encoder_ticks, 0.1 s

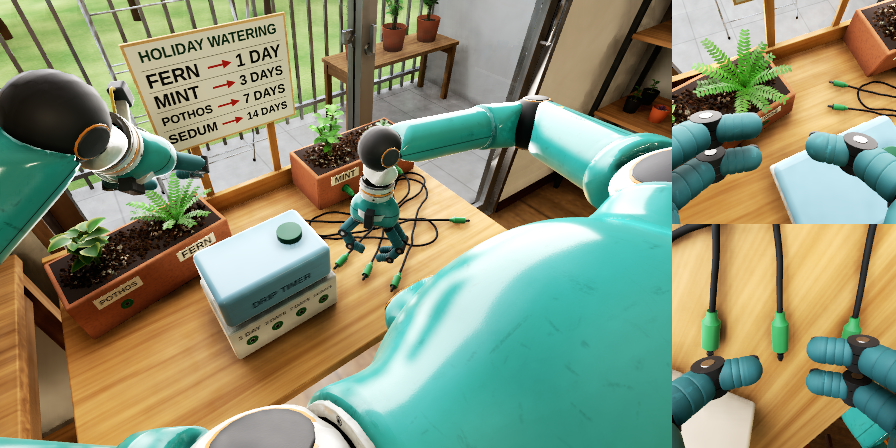R joints 78 51 -62 118 81 -90 -135, 387 -97 53, -6 7 -100, -81 -59 1, 26, tips 0 -22 129, 12 22 130, -12 21 130. L joints 72 74 -21 128 77 -85 131, 496 191 305, 61 -29 -74, -43 -90 0, 26, tips 0 22 129, 12 -21 130, -12 -21 130. Torso joints 445. Base. Camera 6 221 616, 61 -38 -70, -55 -83 -2
2940,2634,1346,3392,2970,1020,514,26,0,-22,129,12,22,130,-12,21,130,2868,2895,1812,3504,2926,1083,3540,26,0,22,129,12,-21,130,-12,-21,130,445,0,0,2048

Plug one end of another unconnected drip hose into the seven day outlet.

2910,2614,1319,3367,2919,1044,535,27,0,-22,129,12,22,130,-12,21,131,2868,2895,1812,3504,2926,1083,3540,26,0,22,129,12,-21,130,-12,-21,130,445,0,0,2048
